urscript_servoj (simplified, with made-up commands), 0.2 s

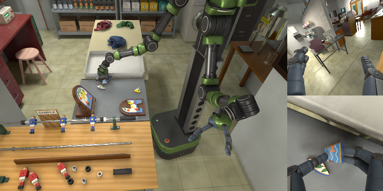R joints 6 21 59 16 -43 154, 651 -256 16, 0 -1 -100, -98 -21 0, 31, tips 0 -24 129, 12 25 131, -12 24 130. L joints 78 20 110 66 -99 27, 388 738 458, 79 58 -18, 47 -77 -42, 126, tips 0 75 145, 12 -74 147, -12 -74 147. Torso joints 750. Base. Camera 769 1011 1082, -26 -67 -70, -95 32 4
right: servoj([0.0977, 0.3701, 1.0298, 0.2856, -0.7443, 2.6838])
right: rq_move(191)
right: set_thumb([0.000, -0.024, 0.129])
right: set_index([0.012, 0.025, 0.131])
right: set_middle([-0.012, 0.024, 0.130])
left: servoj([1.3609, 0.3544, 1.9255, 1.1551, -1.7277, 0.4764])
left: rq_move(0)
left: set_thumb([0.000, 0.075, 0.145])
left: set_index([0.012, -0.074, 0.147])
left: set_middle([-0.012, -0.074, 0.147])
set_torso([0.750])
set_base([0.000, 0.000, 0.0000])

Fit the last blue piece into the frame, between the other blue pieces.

right: servoj([0.0841, 0.2799, 1.1993, 0.4122, -0.8102, 2.4758])
right: rq_move(222)
right: set_thumb([0.000, -0.019, 0.126])
right: set_index([0.012, 0.020, 0.129])
right: set_middle([-0.012, 0.020, 0.129])
left: servoj([1.3622, 0.3544, 1.9253, 1.1564, -1.7281, 0.4760])
